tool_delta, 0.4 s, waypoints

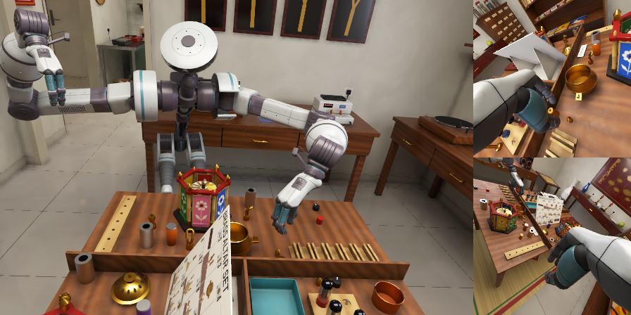R -584 321 998, 0 100 0, 58 0 -81, 24, tips 21 35 153, 30 80 155, 6 81 154. L 201 586 748, -1 100 0, 69 0 73, 32, tips 21 -32 153, 30 -84 155, 6 -84 154. Base. Camera 1475, 4 44 90, 100 -8 0

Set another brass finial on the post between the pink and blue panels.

R500500500t501499500i500500500m500500500 L508501583500499515500t500501500i500500500m500500500 B500500500
